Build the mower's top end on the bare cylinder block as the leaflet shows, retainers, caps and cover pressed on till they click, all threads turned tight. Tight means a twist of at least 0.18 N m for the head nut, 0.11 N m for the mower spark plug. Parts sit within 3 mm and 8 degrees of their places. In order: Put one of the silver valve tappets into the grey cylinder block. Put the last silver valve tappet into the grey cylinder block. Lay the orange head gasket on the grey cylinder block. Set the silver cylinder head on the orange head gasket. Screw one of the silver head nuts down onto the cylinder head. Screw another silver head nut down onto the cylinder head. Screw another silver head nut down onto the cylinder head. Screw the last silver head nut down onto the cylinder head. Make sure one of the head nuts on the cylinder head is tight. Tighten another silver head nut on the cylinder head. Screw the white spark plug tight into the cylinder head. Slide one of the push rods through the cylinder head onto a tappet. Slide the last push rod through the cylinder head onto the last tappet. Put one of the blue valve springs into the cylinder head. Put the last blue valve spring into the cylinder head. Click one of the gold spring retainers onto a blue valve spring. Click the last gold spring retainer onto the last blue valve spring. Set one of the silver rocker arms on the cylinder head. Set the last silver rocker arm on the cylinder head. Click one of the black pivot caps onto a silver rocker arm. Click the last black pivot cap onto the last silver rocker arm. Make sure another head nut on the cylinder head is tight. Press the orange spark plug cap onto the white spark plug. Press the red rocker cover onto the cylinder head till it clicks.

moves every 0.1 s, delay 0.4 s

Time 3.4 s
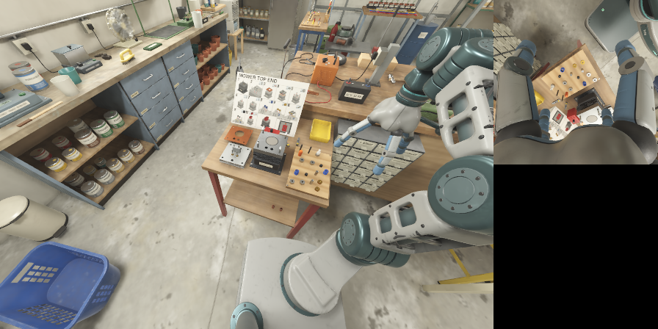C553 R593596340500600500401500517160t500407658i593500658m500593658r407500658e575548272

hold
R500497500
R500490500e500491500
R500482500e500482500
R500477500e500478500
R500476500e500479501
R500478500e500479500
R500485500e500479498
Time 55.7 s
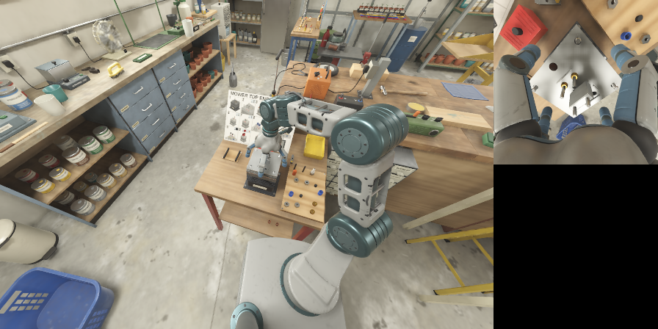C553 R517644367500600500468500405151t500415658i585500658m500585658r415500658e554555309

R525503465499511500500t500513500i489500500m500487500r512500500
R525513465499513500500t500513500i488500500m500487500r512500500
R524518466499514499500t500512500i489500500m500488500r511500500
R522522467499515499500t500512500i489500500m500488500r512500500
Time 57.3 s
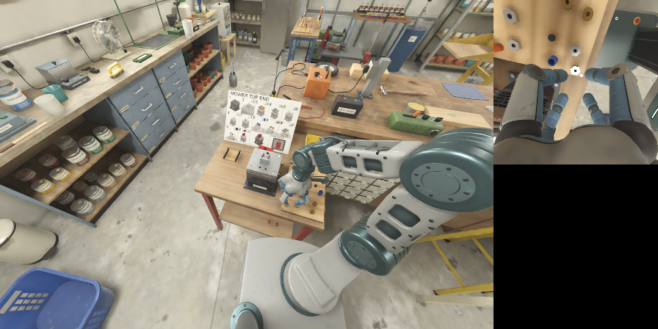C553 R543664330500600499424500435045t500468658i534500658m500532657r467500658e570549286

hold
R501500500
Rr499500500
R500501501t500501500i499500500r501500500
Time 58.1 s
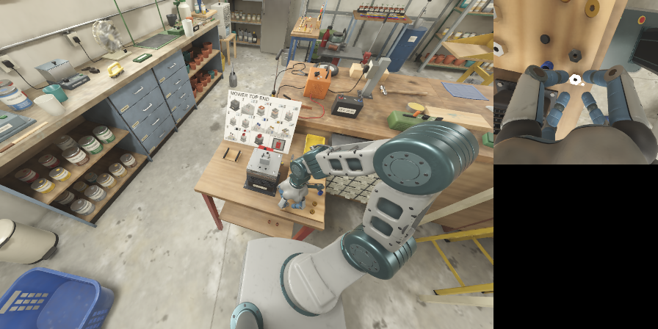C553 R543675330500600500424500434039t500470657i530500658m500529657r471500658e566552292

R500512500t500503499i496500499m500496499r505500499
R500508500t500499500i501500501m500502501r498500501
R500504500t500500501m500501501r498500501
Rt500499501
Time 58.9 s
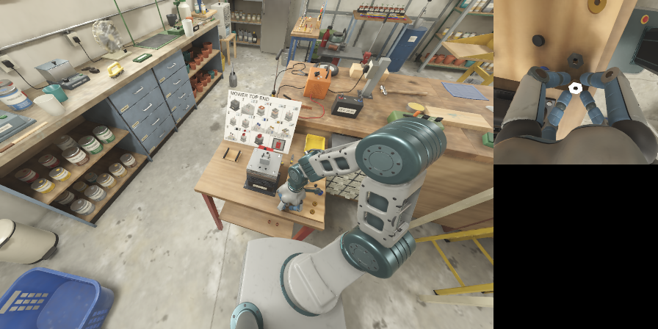C553 R543683330500600499424500434032t500474657i524500657m500525657r476500657e562555299

Ri495500500m500495500r505500500
Rt500501499i495500500m500500499r505500500
Rt500504498i497500498m500496498r503500498
Rt500509496i491500495m500489495r510500495
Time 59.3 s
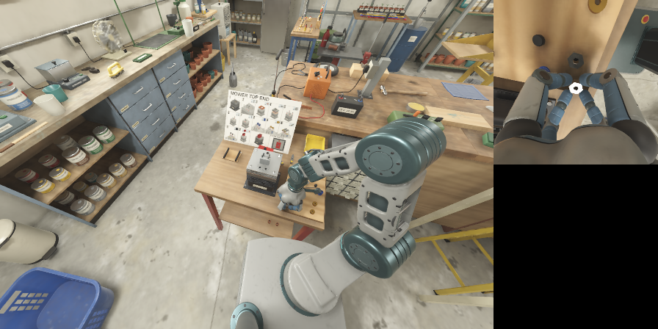C553 R543683330500600500424500434024t500479658i521500657m500522658r479500658e562555299

Rt500513494i484500491m500482491r516500491
Rt500513493i482500490m500480490r518500490
Rt500513494i483500491
hold
Rr517500491
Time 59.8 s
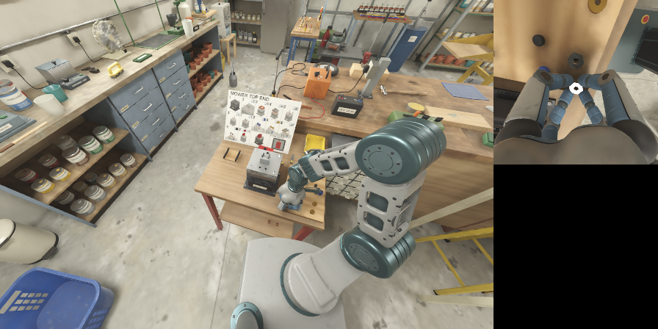C553 R543683330500600500424500434021t500481658i519500657m500521658r481500657e562555299

hold
hold
hold
hold
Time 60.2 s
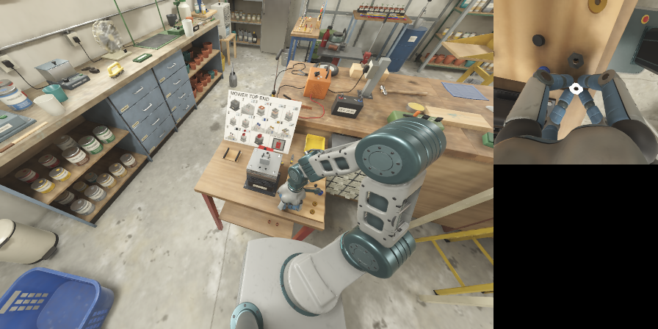C553 R543683330500600500424500434020t500481657i518500657m500521657r482500657e562555299

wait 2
R500489500500497500500
R500475501500494500500
R500459503500487500500
R499448507500479500500
R497441516500473500500
R495439525500469500500
R492444536499468500500
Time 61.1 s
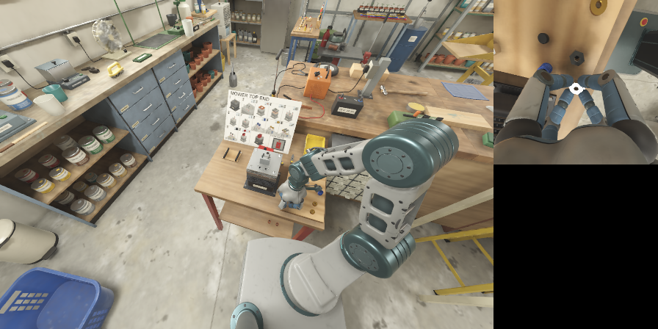C553 R543678330500600500427500431020t500481657i518500657m500521657r482500657e564553295

R491452545499469499500
R489462555500474499500
R488472560500480500500
R488485560500489500500
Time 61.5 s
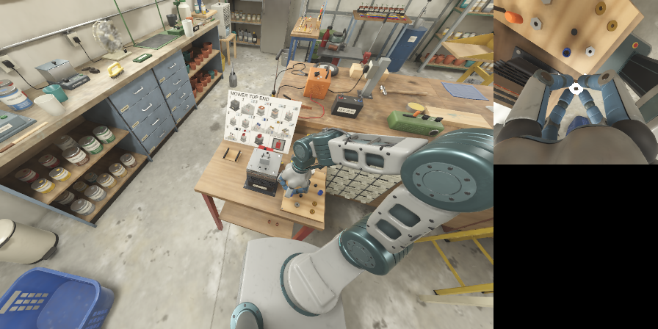C553 R542654336500600501457500410020t500481657i518500657m500521657r482500657e572549284

R489497555
R492508537
R496515519
R499511507
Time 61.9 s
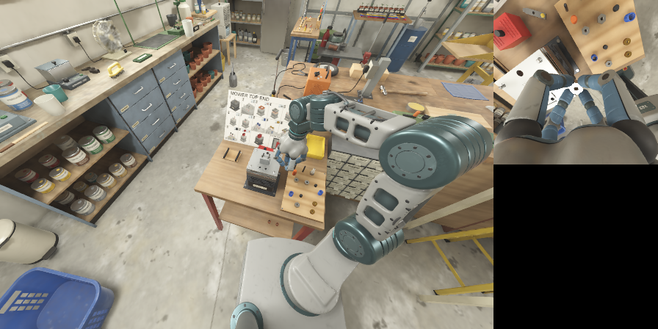C553 R538636358500600500494500400020t500481657i518500657m500521657r482500657e566550295

hold
R500501500
hold
hold
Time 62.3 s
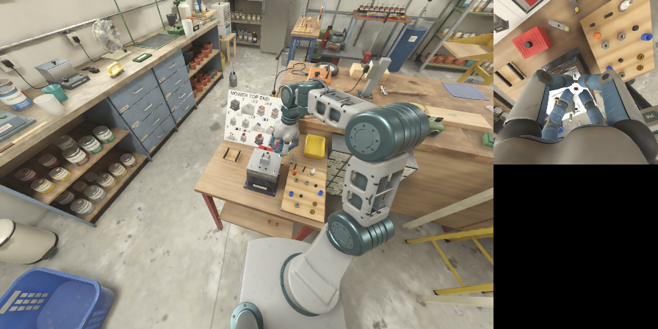C553 R535638374500600499497499400020t500481657i518500657m500521657r482500657e560554310

R500502500
R500504500
R500504500
R500504500
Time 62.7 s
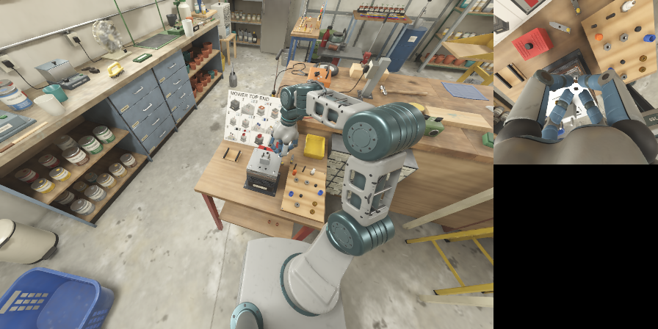C553 R535639375500600500497500400020t500481657i518500657m500521657r482500657e560555310

R500504500
R500504500
R500504500
R500504500
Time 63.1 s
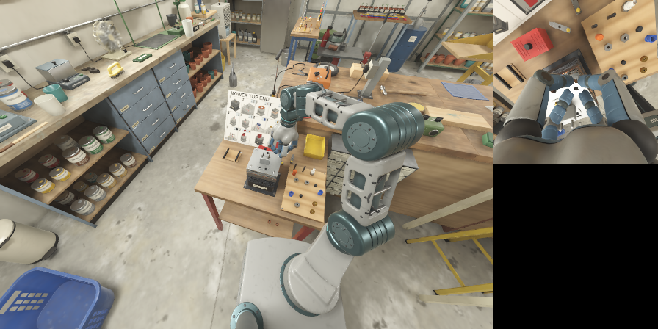C553 R535641375500600500497500400020t500481657i518500657m500521657r482500657e560555310

R500504500
R500504500
hold
R500502500500499500500
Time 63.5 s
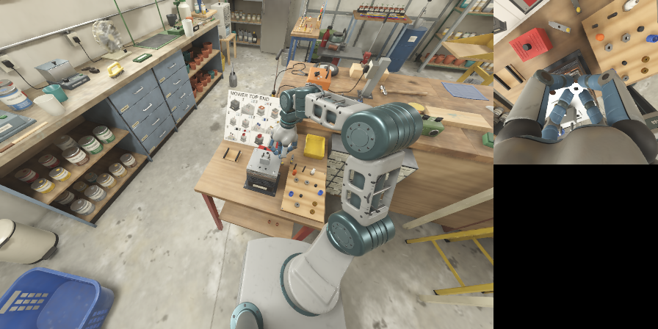C553 R535643375500600500497500400020t500481657i518500657m500521657r482500657e560555311

hold
hold
R500502500500524500500e501503501
R500502500500548500500
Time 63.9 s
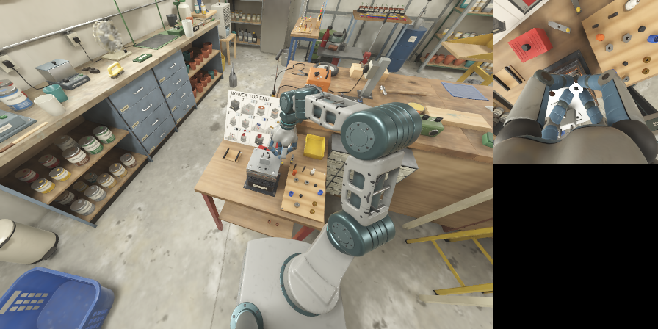C553 R535644375500600500497500400020t500481657i518500657m500521657r482500657e560555311

R500502500500558500500
R500502500499559500500
R500502500500559500500
R500502500500559500500
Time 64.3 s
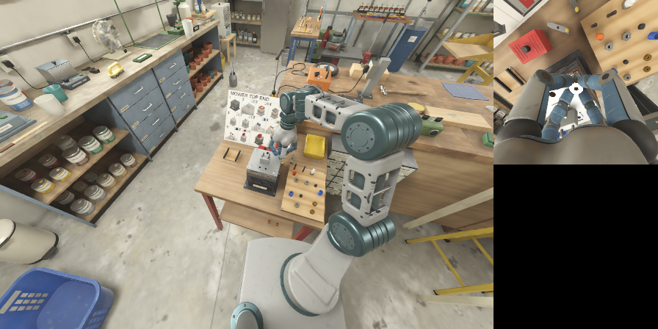C553 R535644375500600500485500401020t500481657i518500657m500521657r482500657e560556311

R500502500500559500500
R500502500499559500500
R499502500500559500500
R499502500500559500500t500512495i483501491r517501491e500501501
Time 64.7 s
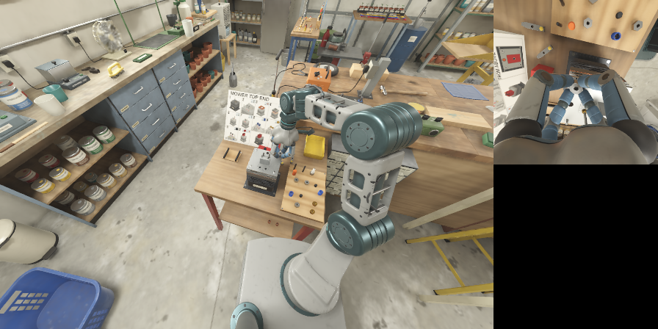C553 R535644375500600500416500446020t500481657i518500657m500520657r482500657e559555311

R499502500500559500500
R499502500500559500500
R499502500500559500500
R499502500500559501500
